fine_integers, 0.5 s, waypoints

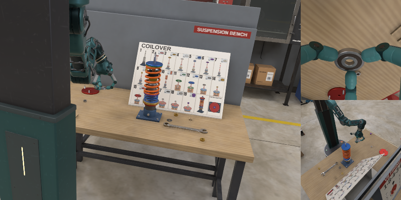R 553 107 147, 1 4 -100, -32 95 4, 38, tips 0 -29 136, 22 13 136, -23 13 137. Base. Camera -767 -550 692, 89 26 -37, 31 -95 9
55270,10705,14677,-4988,30817,657,3768,0,-2945,13613,2233,1289,13648,-2267,1309,13659,0,0,0

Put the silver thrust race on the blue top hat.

60462,3057,25643,-5644,30378,414,2268,0,-2387,13351,1632,789,13239,-1655,702,13261,12,0,-1
